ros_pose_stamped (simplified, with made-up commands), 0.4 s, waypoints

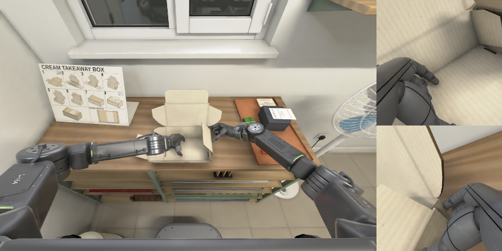R 532 -106 826, -32 90 -30, 94 26 -21, 50, tips 14 -3 105, 12 82 106, 5 37 62, -8 34 55, -18 33 50. L 485 28 784, -7 -37 -93, -98 17 0, 46, tips 15 0 104, 13 -80 105, 5 -36 62, -8 -34 56, -18 -33 50. Base. Head 0 52. Camera 127 -1 1405, 62 0 -78, 0 -100 0
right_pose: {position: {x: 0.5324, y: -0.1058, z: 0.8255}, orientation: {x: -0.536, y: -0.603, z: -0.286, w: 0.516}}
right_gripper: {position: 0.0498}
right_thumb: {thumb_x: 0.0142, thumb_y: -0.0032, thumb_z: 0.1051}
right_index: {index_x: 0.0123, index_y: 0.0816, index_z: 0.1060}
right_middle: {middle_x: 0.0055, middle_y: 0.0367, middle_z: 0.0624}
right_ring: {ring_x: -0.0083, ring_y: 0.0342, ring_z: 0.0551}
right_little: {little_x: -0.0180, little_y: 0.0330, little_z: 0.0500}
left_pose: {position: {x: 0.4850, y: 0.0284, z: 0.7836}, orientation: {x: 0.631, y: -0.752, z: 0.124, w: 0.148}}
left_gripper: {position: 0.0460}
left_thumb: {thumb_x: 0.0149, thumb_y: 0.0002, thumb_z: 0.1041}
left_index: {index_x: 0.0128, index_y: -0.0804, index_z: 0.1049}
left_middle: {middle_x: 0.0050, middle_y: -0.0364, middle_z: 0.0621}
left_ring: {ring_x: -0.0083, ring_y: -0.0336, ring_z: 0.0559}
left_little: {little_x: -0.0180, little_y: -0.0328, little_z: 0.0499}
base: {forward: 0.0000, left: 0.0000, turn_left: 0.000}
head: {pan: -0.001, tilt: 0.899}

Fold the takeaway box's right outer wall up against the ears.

right_pose: {position: {x: 0.5209, y: -0.1021, z: 0.8376}, orientation: {x: -0.576, y: -0.502, z: -0.238, w: 0.600}}
right_gripper: {position: 0.0412}
right_thumb: {thumb_x: 0.0133, thumb_y: 0.0032, thumb_z: 0.1062}
right_index: {index_x: 0.0132, index_y: 0.0754, index_z: 0.1071}
right_middle: {middle_x: 0.0055, middle_y: 0.0368, middle_z: 0.0586}
right_ring: {ring_x: -0.0083, ring_y: 0.0342, ring_z: 0.0521}
right_little: {little_x: -0.0176, little_y: 0.0330, little_z: 0.0476}
left_pose: {position: {x: 0.4842, y: 0.0278, z: 0.7746}, orientation: {x: 0.630, y: -0.753, z: 0.122, w: 0.146}}
left_gripper: {position: 0.0311}
left_thumb: {thumb_x: 0.0119, thumb_y: -0.0088, thumb_z: 0.1039}
left_index: {index_x: 0.0117, index_y: -0.0774, index_z: 0.1049}
left_middle: {middle_x: 0.0050, middle_y: -0.0364, middle_z: 0.0620}
left_ring: {ring_x: -0.0083, ring_y: -0.0344, ring_z: 0.0553}
left_little: {little_x: -0.0178, little_y: -0.0328, little_z: 0.0499}
